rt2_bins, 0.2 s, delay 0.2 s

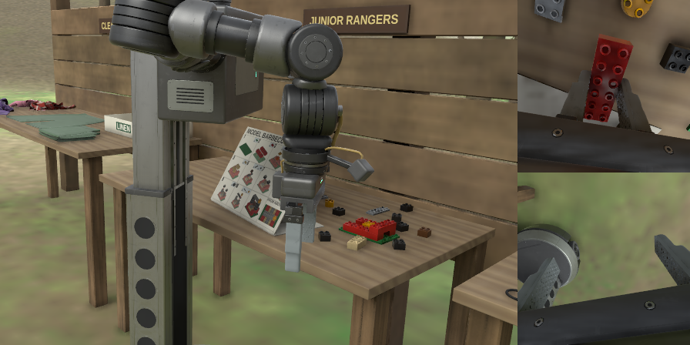R 397 -594 253, 0 0 -100, 0 -100 0, 110. L 258 410 70, 1 0 -100, 87 -50 0, 31. Base. Camera 516 -1319 541, -25 94 -23, 97 26 3

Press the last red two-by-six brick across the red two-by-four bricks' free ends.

0 128 128 128 128 128 128 0 155 102 130 128 128 126 254 128 128 128
